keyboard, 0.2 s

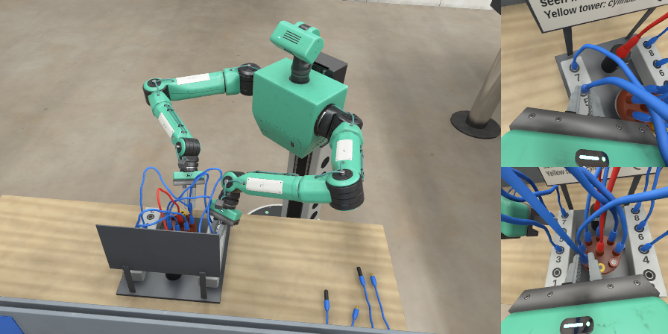R -176 1055 980, 7 71 -70, -100 0 -9, 15. L -79 1078 852, -31 82 -48, -84 0 54, 15. Base. Camera 1219, 3 66 75, 100 -4 0

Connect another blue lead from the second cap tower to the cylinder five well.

R> x15 L> a1 s1 x15
